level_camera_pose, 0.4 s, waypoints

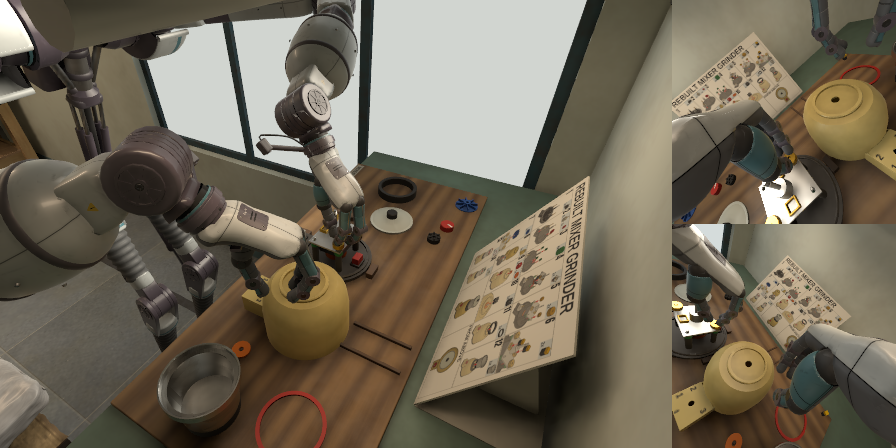R -96 433 394, 1 100 0, 100 -1 1, 27, tips 22 34 153, 33 82 155, 9 82 155. L -3 497 599, -1 100 1, -70 -1 71, 8, tips 21 -45 153, 33 -69 154, 10 -79 158. Base. Camera 629, -1 62 78, 100 2 0
R476608348501600500600499501027t500500500i500500500m500500500 L499624400499600501430499571008t500500500i500500500m500500500 B500500500

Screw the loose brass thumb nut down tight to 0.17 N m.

R476608348501600500600499501028i499500500m500501500 L499624399500600500400500501005m499508496
